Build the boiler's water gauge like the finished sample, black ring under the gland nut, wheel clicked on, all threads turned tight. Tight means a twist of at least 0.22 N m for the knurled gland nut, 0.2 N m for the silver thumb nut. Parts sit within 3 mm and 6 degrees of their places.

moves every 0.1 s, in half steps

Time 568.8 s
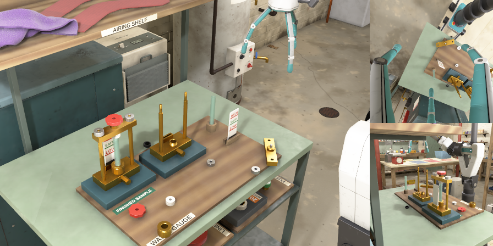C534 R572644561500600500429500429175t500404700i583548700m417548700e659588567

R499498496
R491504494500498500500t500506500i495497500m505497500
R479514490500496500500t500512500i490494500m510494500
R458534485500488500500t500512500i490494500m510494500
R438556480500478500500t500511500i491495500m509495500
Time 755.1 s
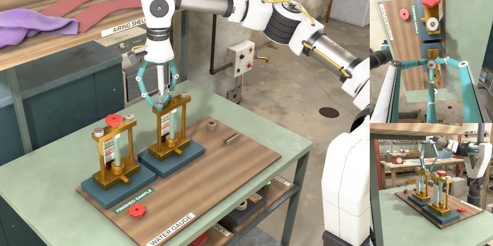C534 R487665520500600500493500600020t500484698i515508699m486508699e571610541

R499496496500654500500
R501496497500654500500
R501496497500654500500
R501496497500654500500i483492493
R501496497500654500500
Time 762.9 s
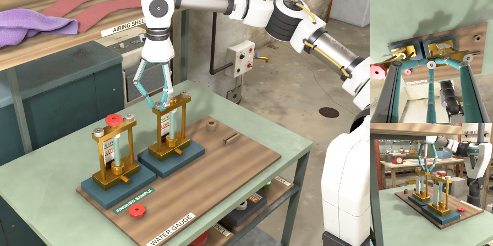C534 R486665520500600500600500497021t500484699i515508699m485508699e572607540

R502496496500654500500
R502496496500654500500
R502496496500654500500
R502496496500654500500
R502496496500654500500
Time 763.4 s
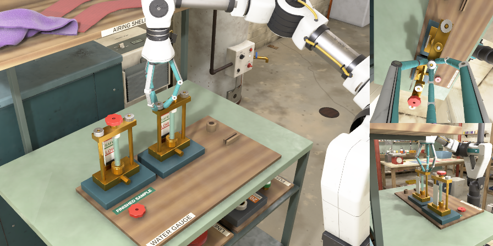C534 R486665520500600500547500412021t500484699i515508699m485508699e573604539

R502496496500652500500t500509497i486495495m513492495
R502496496500652500500t500508498i488496496m512493496e500480490
R501496494500652500500
R499496496500654500500
R499496496500646500500t500506498i491496497m509495496
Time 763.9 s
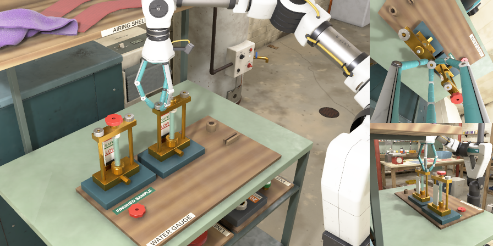C534 R487665520500600500448500414021t500484699i514509699m485508700e574600538

R501496497500608500500t500502499i497499499m503498499
Rt500499500i500501500m499500500
R501496497500526500500t500499500i501501500m499501500
Rt500498500i501501500m498501500
Rt500498500i502501500m498501500
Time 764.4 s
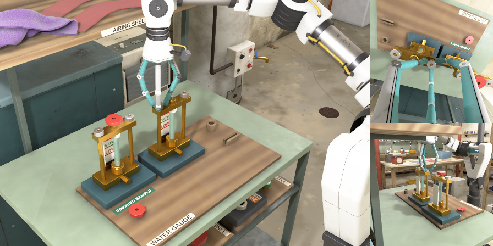C534 R487665520500600500415500447025t500482699i516510699m483509700e574599537

Rt500497500i503502500m497501500
Rt500497500i502501500m497502500
hold
Ri501500500
R499498496500492500500t500499500
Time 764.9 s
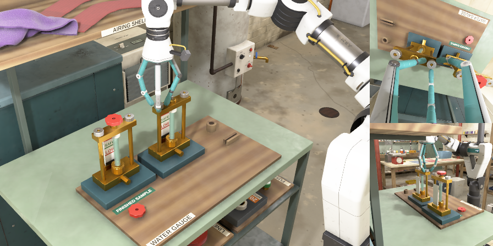C534 R487665520500600500415500447032t500478699i519511699m480511700e574599537

R499498496500454500500
R499498496500410500500
R501498497500374500500m501500500
R502498499501356502500
R502498496500350500500
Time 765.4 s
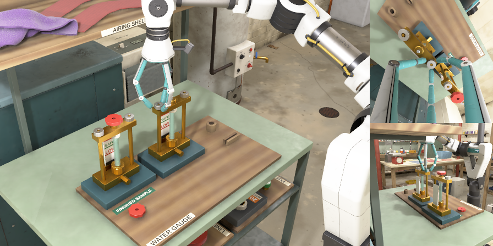C534 R486665520500600500466500406033t500477699i520511699m480511700e574601538

R502498496502348499500
R499498496502346499500
R499500496502346499500
R501498497500346500500
R501498497500348500500
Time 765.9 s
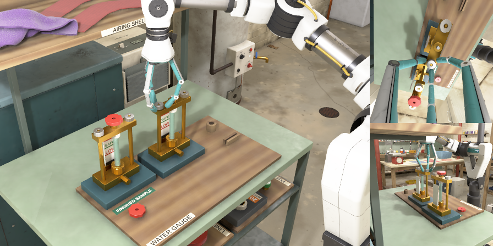C534 R486665520500600500564500423033t500477699i520511699m480511700e573605539

R501498497500348500500
R501498497500348500500
R499498496501346502500e497508502
R501498497500346500500
R501498497500346500500
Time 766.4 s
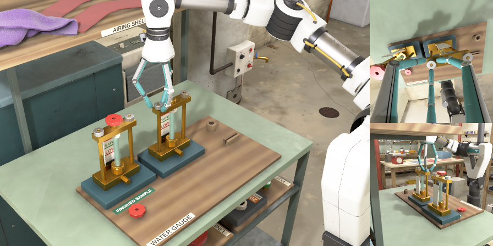C534 R487665520500600500599500516033t500477699i520511699m480511700e572607540

R501498497500346500500
R499498496500346500500
R501498494500348500500
R499498496501348502500
R501498497501348502500
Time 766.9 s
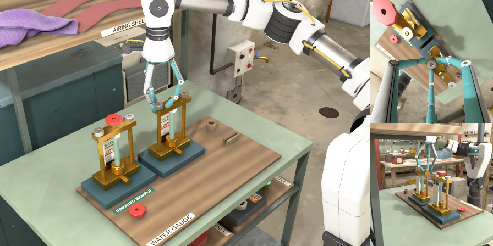C534 R486665520500600500536500593033t500477699i520511699m480511700e571610541

R501498497500346500500
R501498497502346499500
R501498494502346499500
R499498496502348499500t500502500i498499500m503498500
R501498497500348500500t500504500i496498500m505497500
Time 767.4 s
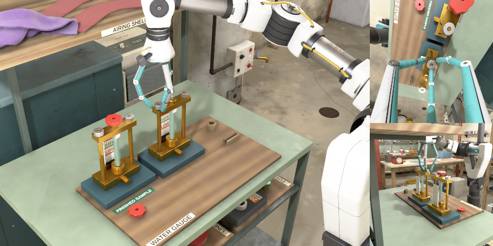C534 R486665520500600500438500578030t500478699i519510699m482510700e571612541

R501498497500354500500t500504500m505497500
R501498497500392500500t500504500i496498500m504498500
Rt500504500i496498500m501500499
Rt500503499i495497498m507497497
Rt500508497i489492496m514493495
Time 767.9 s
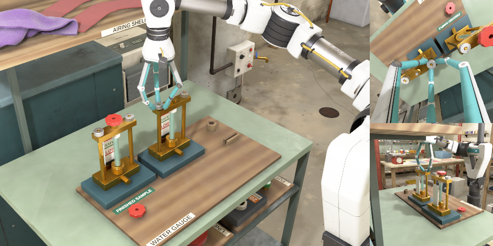C534 R486665520500600500405500532022t500483699i514510699m485508699e571613541

Rt500512495i484489493m520490492
Rm518490493
R501498494500524500500
R502498496500568500500
R502498496500610500500i485490494e502492499
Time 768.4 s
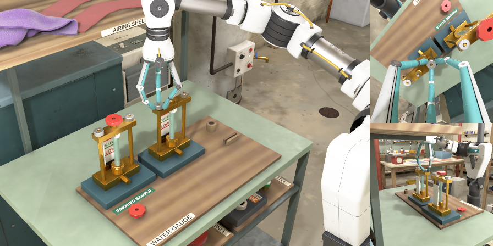C534 R487665520500600500413500549020t500484698i514508699m486508699e571613541

R499496496500638500500
R499496496500648500500
R499498496500652500500
R499498496500652500500
R499496496500654500500
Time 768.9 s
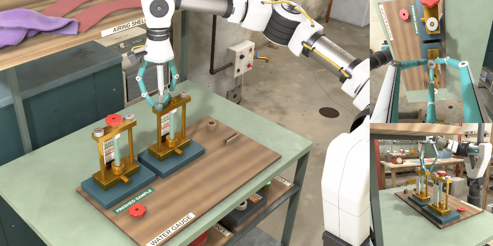C534 R487665520500600500494500600020t500483698i515508699m487508699e571611541

R499496496500654500500
R499496496501654502500
R501496497501652502500t500511497i483492494m516489494e503486498
R501496497500652500500
R501496497500654500500
